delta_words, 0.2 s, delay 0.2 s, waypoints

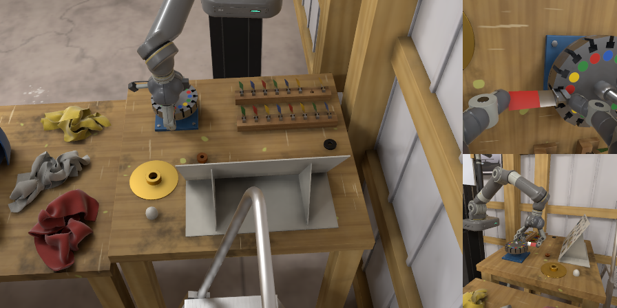R -206 1097 1066, 0 98 18, -3 -18 98, 68, tips 0 -47 176, 30 94 176, 0 45 178, -30 94 176. Base. Camera 1217, -2 77 63, 100 3 0

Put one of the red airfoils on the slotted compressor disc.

R down 7 away 1 tipaway 0 close 15t500512498i500500500m500481497r500500500 B500500500
